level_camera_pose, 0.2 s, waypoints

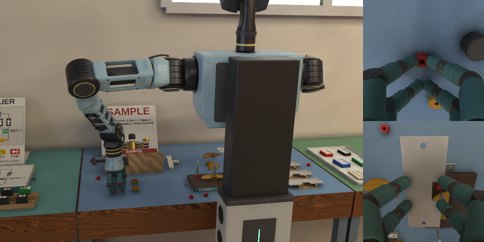R 231 534 1591, 1 100 1, 20 1 -98, 34, tips 19 -24 131, 19 26 131, -19 26 132, -19 -24 132. L -222 649 1408, 9 100 -1, 6 0 100, 10, tips 19 11 130, 19 -15 131, -19 -6 129, -19 6 129. Base. Camera 666, 0 26 96, 100 -2 0
R558634648501600501520501402034t500500500i500500500m500500500r500500500 L444662602509600499506500600010t500500500i500500500m500500500r500500500 B500500500

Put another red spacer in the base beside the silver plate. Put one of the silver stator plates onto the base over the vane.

R545635637500600500520500402019t500510497i500485496m500484495r500514496 L444663602509600500506500600000t500493497i500512495m500506497r500493497
